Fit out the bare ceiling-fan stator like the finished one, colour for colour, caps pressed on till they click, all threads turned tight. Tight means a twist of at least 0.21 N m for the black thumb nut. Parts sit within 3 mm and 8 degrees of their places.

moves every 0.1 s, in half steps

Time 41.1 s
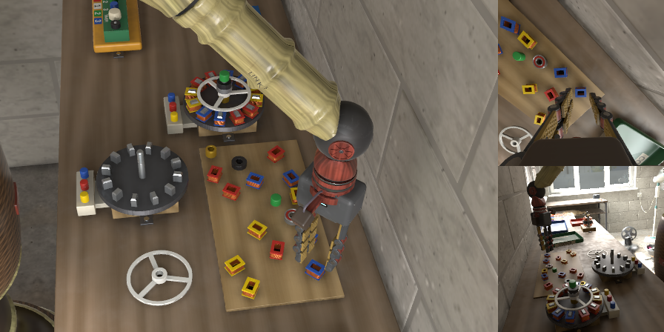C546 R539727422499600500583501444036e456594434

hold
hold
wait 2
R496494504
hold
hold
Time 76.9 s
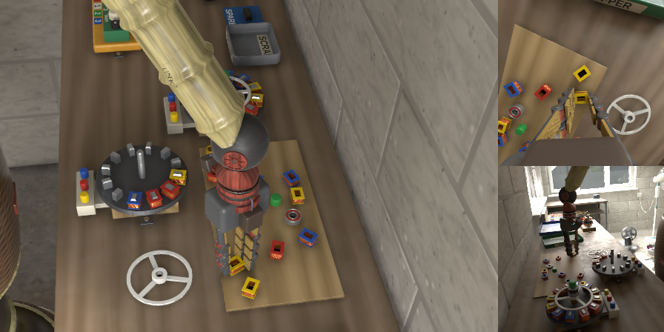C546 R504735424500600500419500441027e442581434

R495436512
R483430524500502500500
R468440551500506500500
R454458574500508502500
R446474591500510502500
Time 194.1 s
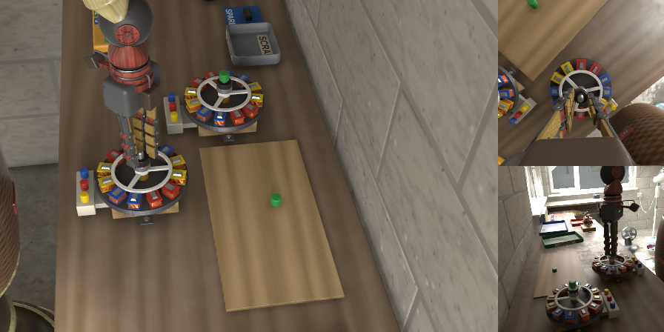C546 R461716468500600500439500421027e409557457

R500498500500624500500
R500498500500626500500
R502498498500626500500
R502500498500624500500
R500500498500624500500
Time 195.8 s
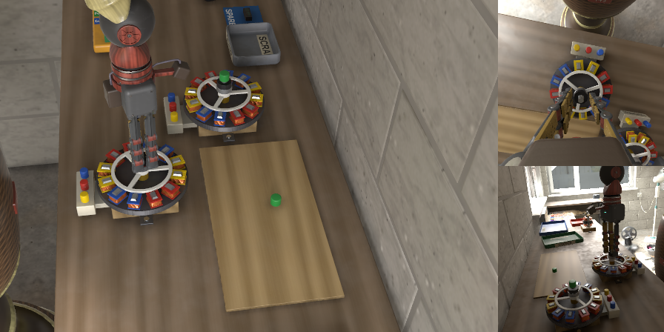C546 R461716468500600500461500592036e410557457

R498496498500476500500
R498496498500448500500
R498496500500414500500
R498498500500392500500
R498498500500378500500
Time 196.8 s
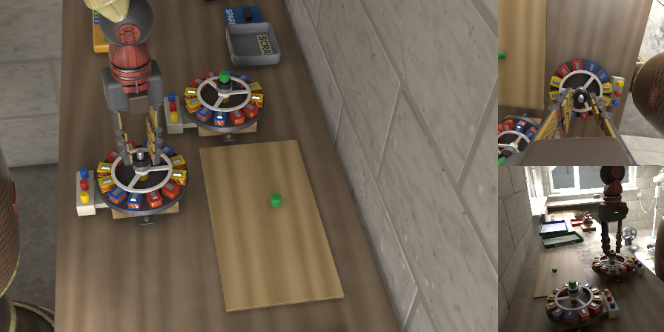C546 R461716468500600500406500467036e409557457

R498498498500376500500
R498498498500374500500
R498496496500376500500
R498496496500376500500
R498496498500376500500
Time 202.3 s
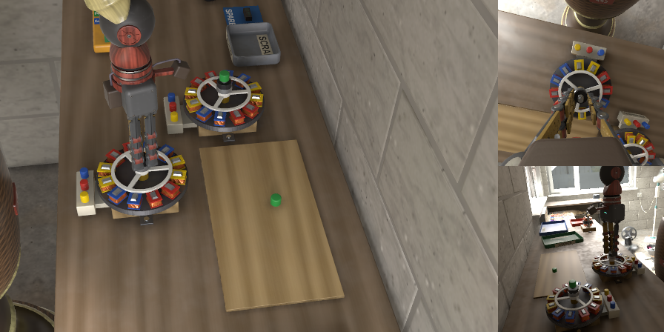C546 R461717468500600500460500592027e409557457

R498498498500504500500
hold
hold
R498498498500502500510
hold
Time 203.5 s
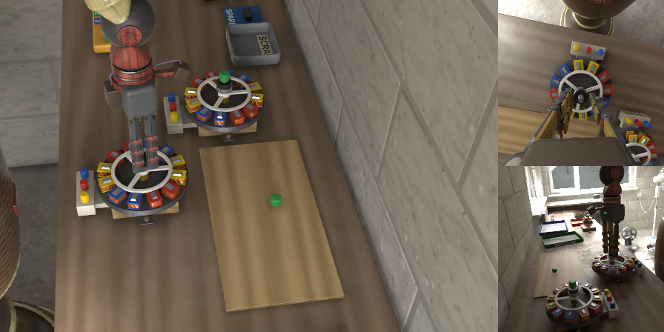C546 R461717468500600500462500592037e409557457

R502456498
R519442496500498498500
R541448494500498500491
R575472492500496500500
R602502491500494502500
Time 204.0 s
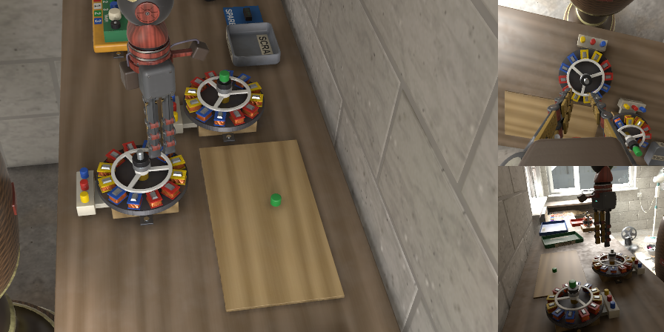C546 R469706467500600500460500592037e407554456

R612524488500492502500
R612530488500492498500
R604532487500494496500
R602534489500494496500
R602536489500494496500
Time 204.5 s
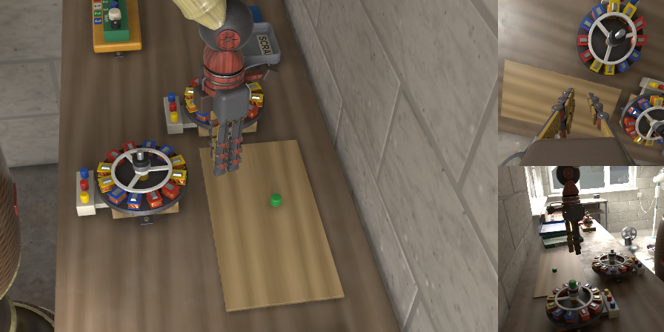C546 R497714464499600500455499589028e429567455

R602542491500492498500
R593542492500494498500
R583540493500494496500
R561532492
R543522494
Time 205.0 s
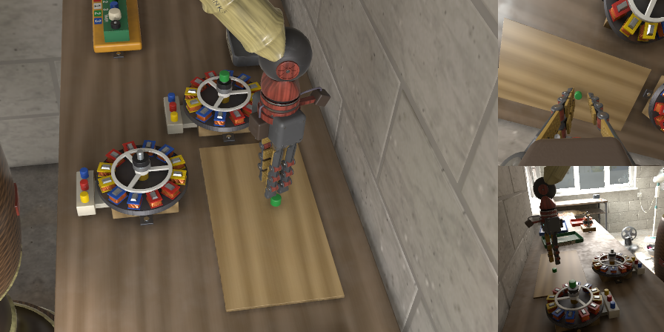C546 R521726462499600500450499587028e445582455

R523510496
hold
R500498500
hold
hold
hold
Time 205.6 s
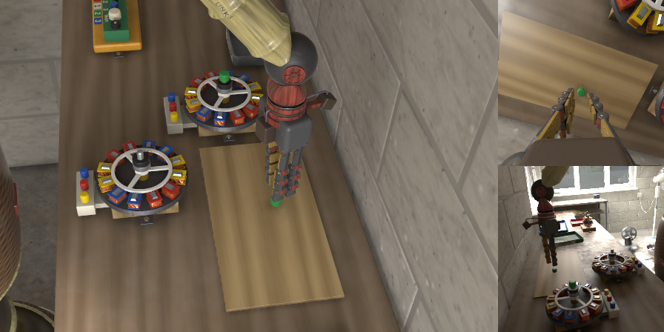C546 R523727462500600500450500587028e447584454

hold
R496498502
hold
hold
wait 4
R498510500
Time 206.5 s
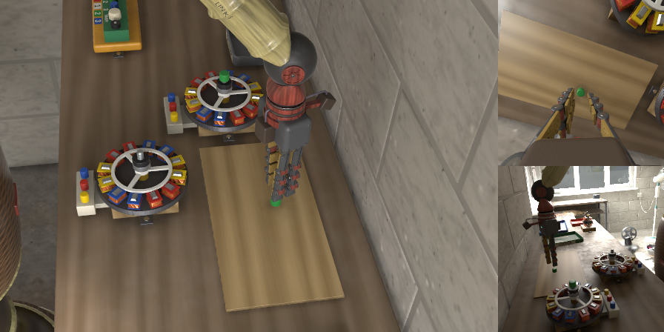C546 R523727462500600500450500587028e447584455

R498524500
R498534500
R500530498500498500481
R498520498
R496512500
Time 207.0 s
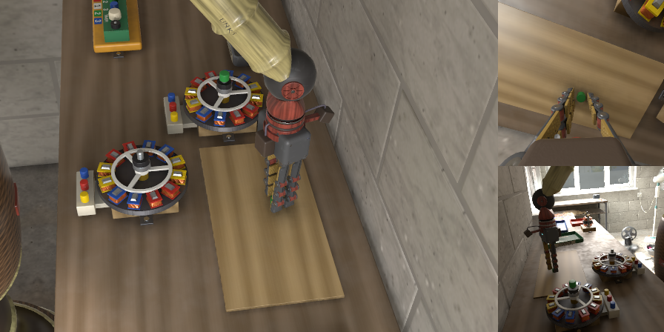C546 R523735462500600500449500586028e450589455

hold
R498498500
hold
hold
hold
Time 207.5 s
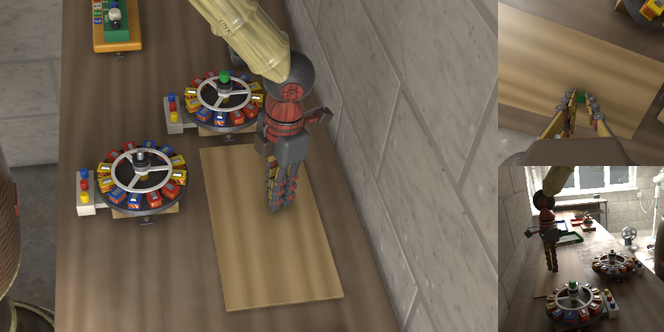C546 R523736462500600500449500586018e451590455

hold
hold
R490480501
R476462501
R455444503
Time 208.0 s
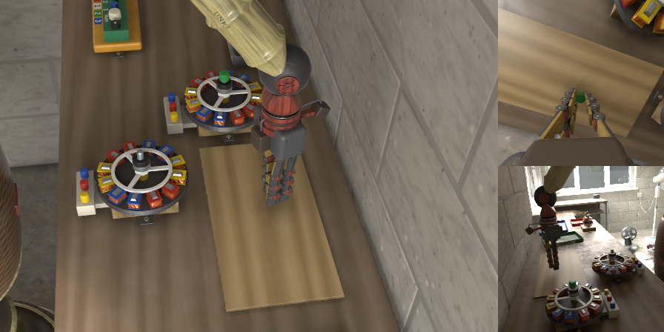C546 R520731462500600500449500586018e448586455

R435440505
R421438508
R413438507
R407440506
R405442508
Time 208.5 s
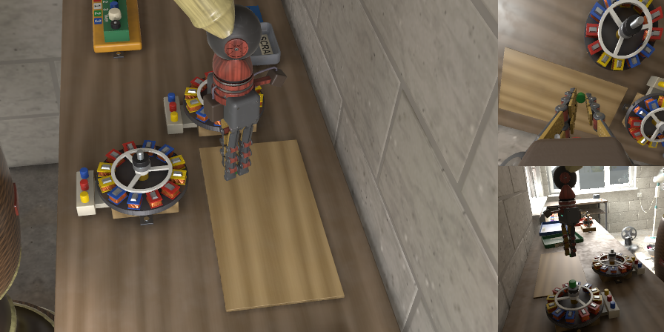C546 R500716464501600500449500586018e432569455

R400448510
R400452510
R397460507
R395466507
R401480508
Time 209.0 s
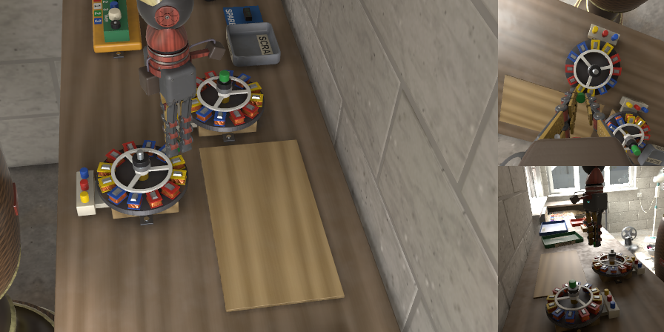C546 R474706467501600500449500586018e411556455

R411492507
R429506505
R451510503
R474508501
R490502499
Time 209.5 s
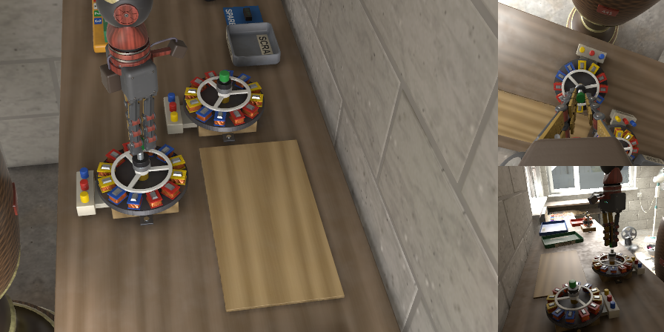C546 R461708468500600500449500586018e402553456

hold
hold
hold
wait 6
R498502496
R498508496
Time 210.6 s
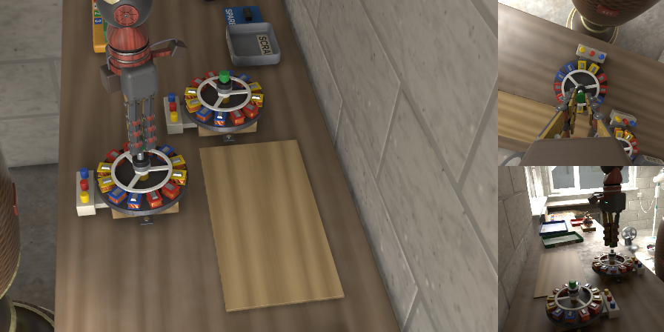C546 R461708468500600500449500586018e402553456

R498512498
R498510498
R498506498
hold
hold
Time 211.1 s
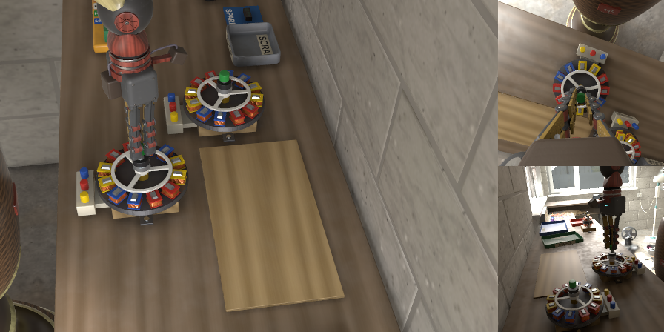C546 R461711468500600500449500586018e404554456

hold
R498502498
R498510498
R498514498
R498514500
R498514498
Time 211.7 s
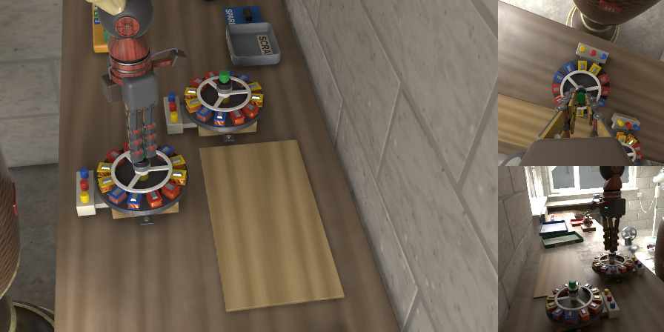C546 R461712468500600500449500586018e406555456

R498518498
hold
R498518498
hold
hold
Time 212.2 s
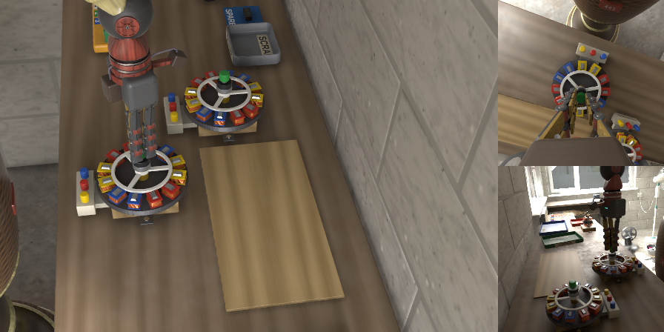C546 R461713468500600500449500586018e407555456

R498506498
R498498498
R498494498
R498492498
R498490498
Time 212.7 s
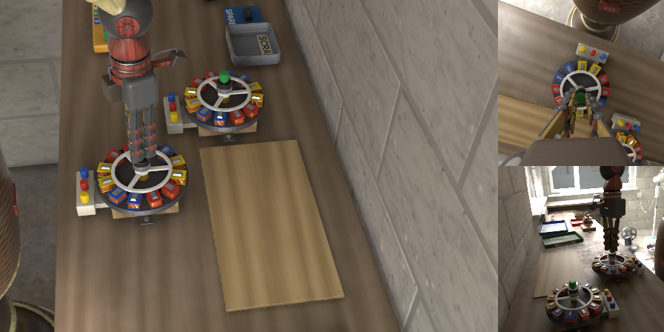C546 R461713468500600500449500586018e406555456

hold
hold
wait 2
R500490498500500500510
R500490498500500500508
hold
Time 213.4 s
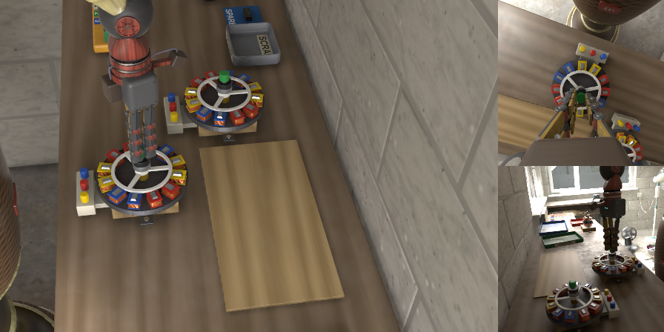C546 R461713468500600500449500586018e406555456

hold
hold
R496500498
hold
hold
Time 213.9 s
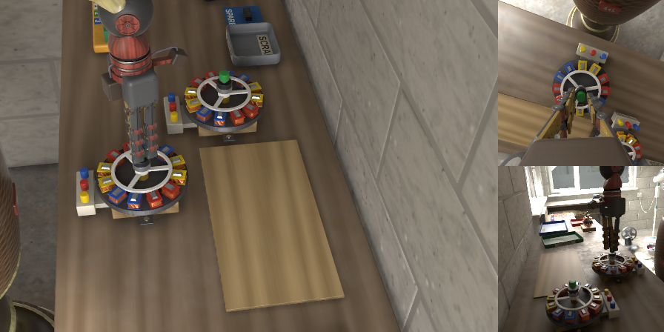C546 R461712468500600500449500586026e405555456

hold
R496476498
R498454498500500500524
R500432498
R496424498
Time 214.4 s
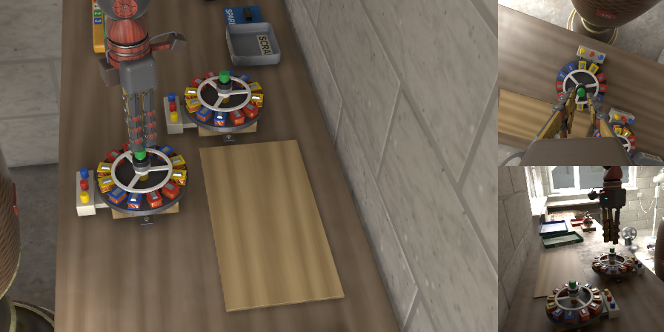C546 R461702468500600500449500586026e400551455

R498424498
R498432498
R500452498
R500472500
hold
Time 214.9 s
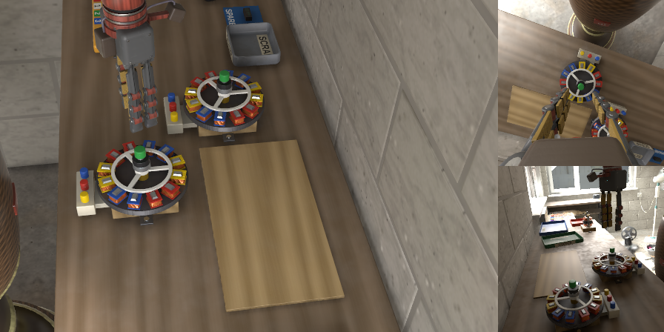C546 R461690468500600500449500586050e390546453

hold
R498496498
hold
hold
hold
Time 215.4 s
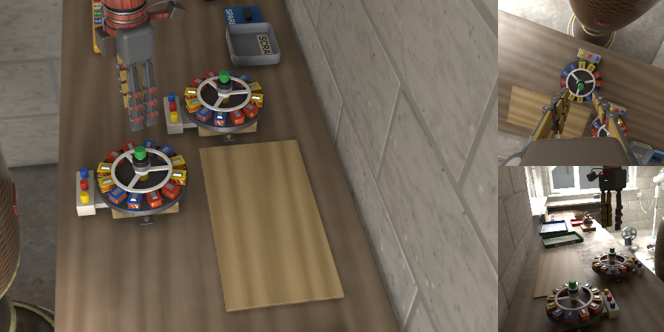C546 R461690468500600500449500586050e389546453

R498498498
hold
hold
hold
hold
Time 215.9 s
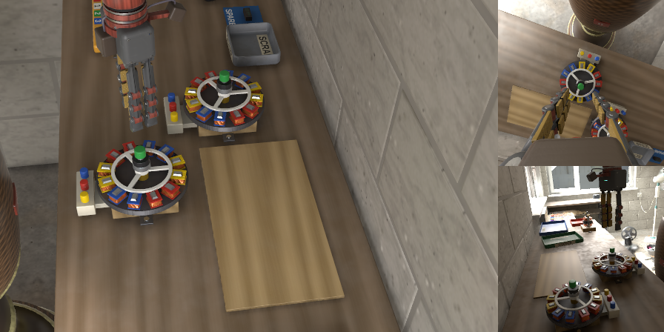C546 R461690468500600500449500586050e389546453

done
